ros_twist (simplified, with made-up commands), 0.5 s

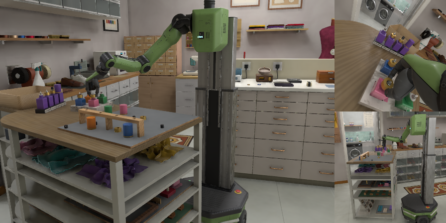R 492 -533 979, 1 0 -100, 5 -100 0, 11, tips 12 28 124, 18 66 125, 7 43 71, -10 40 64. Base. Camera 1714 593 1260, -86 -46 -24, -47 89 -2

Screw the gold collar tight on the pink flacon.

twist: {linear: {x: 0.000, y: 0.000, z: 0.000}, angular: {x: 0.00, y: 0.00, z: 0.00}}
gripper: {position: 0.019}
thumb: {thumb_x: -0.010, thumb_y: -0.038, thumb_z: 0.008}
index: {index_x: 0.000, index_y: 0.039, index_z: 0.008}
middle: {middle_x: 0.000, middle_y: 0.000, middle_z: 0.000}
ring: {ring_x: 0.000, ring_y: 0.000, ring_z: 0.000}
cmd_vel: {linear: {x: 0.000, y: 0.000}, angular: {z: 0.000}}
